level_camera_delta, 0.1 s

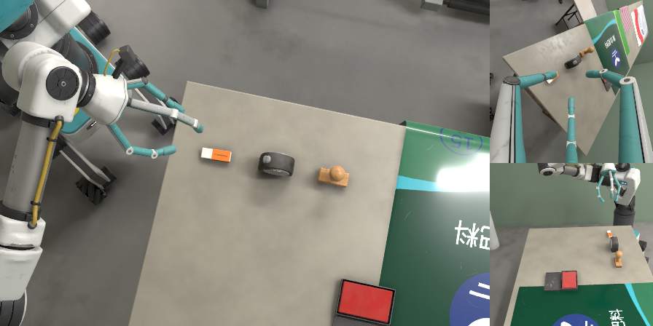R -104 1093 256, 69 72 -14, 18 -35 -92, 69, tips 0 -41 200, 36 20 199, -35 20 200. Camera 1292, 1 98 17, 100 -1 0

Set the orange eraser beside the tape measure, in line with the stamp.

done
